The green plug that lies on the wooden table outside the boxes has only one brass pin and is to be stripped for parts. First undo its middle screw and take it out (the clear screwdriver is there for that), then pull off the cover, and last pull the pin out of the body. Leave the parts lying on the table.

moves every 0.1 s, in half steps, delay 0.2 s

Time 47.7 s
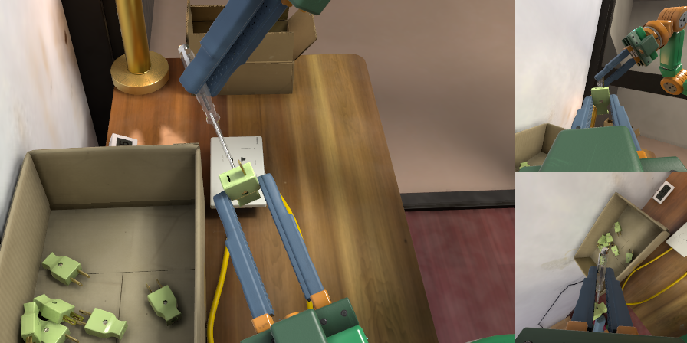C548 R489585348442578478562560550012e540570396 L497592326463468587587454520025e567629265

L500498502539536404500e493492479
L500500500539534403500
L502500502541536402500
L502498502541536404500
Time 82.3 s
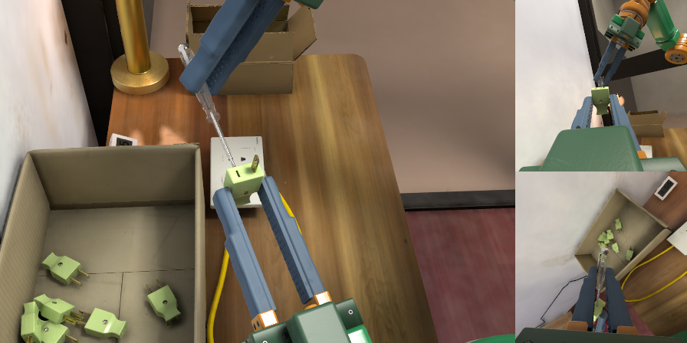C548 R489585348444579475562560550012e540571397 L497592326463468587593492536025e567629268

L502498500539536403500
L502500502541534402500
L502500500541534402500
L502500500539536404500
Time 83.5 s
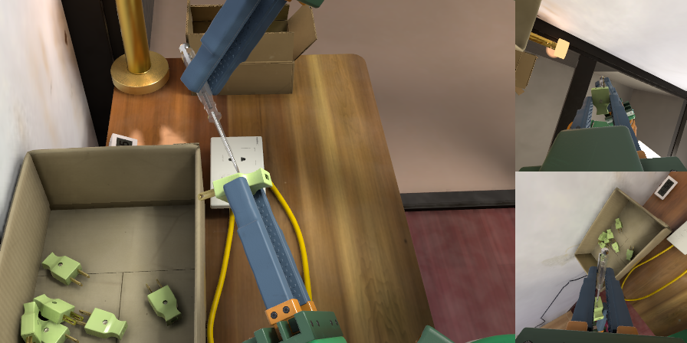C548 R489584348444579474562560550012e541571397 L497592326464467587463419454025e566628261

L502498500
hold
hold
L502500500516514461500
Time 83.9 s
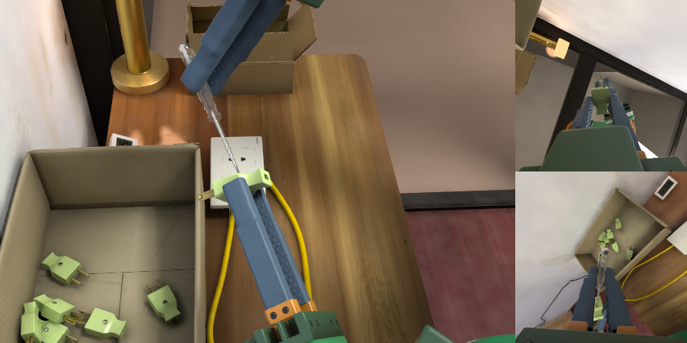C548 R489584348444579474562560550012e541571397 L497592326463467587462420454025e566628261

R502500498 L502500500532528422500
L502498500539534404500
L502498500541536402500
R500500498 L502498500541536404500e492488473
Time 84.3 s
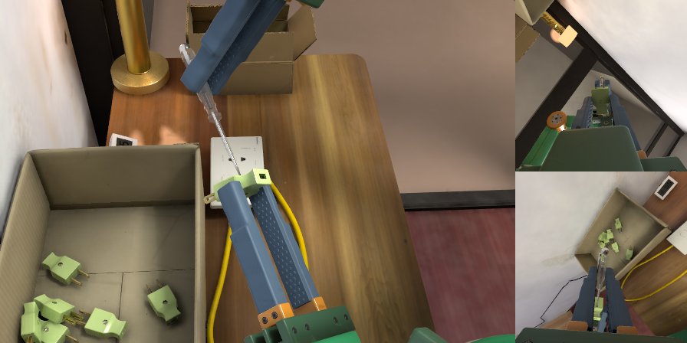C548 R489584348444579474562560551012e541571397 L497592326463468587431447451025e566628259

L500500500536532411500
R498498502 L500500500523520444500
R499496506 L502500500506504487500
R499496508 L502498500484484539500
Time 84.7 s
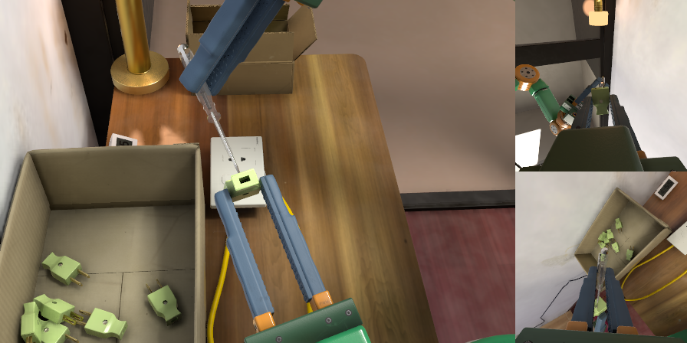C548 R489585348444579474562560551012e540571397 L497592326464467587407515467025e564625254

R499496506 L502498500467470582500
R501498504 L502500500458464604500
L502500500456462606500
L500500500458462604500
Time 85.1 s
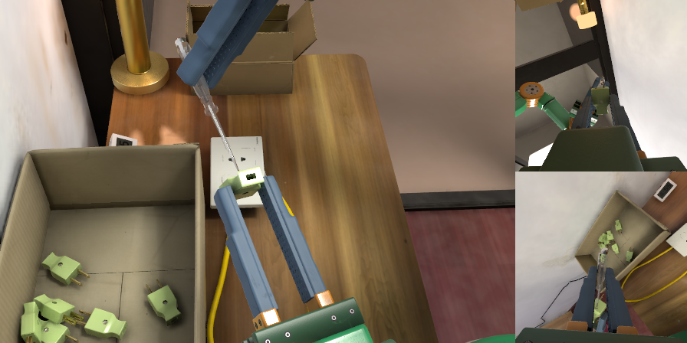C548 R488584350444579474562560551012e541571397 L497592326463467587414476455025e565626255

L502500500458462604500
L502498500456462606500
L502498498456462606500
L500500498456462606500
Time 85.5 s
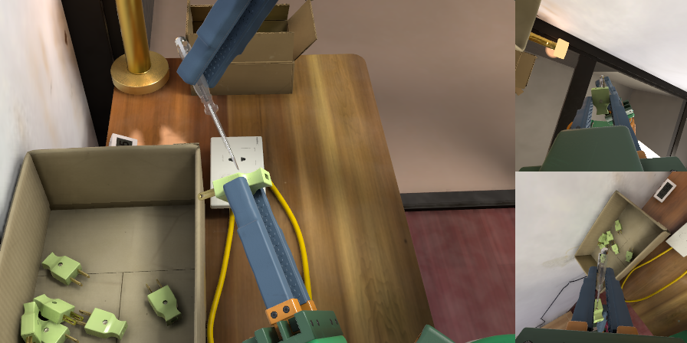C548 R489584350444579474562560551012e541571397 L497592326463467587474414456025e566628261

L500500500456462606500
R502500500 L502500500456462606500
L502500498458462606500
L502498500458462606500
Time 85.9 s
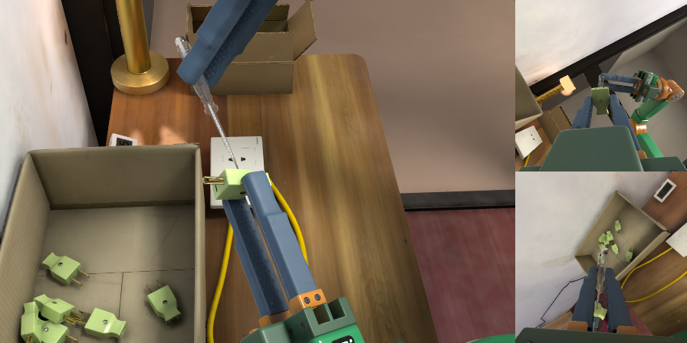C548 R489584350444579474562560551012e541571397 L497592326464468587553416491025e566629265

L500498500456462606500
L502498500456460606500
R500500498 L502500498458462604500
L502500498456462606500
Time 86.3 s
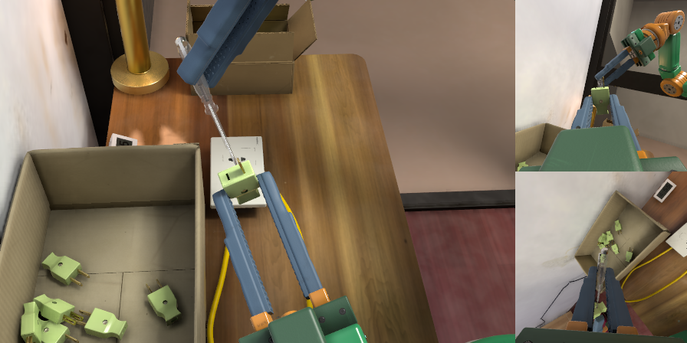C548 R489584350444579474562560551012e541571397 L497592326464468587593480531025e567629268

L500500500456462606500
L502500500456462606500
L502498498458462606500
R500498498 L502498498458462606500
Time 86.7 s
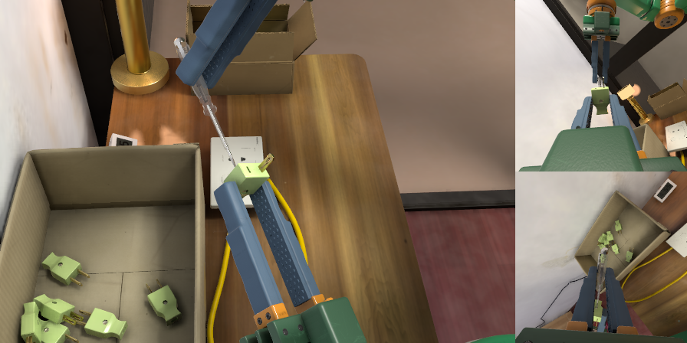C548 R488584350444579474562560551012e541571397 L497592326463468587556568548025e567630271

L502500500461464599500
L502500500476478563500
L502498500492492524500
L502498498
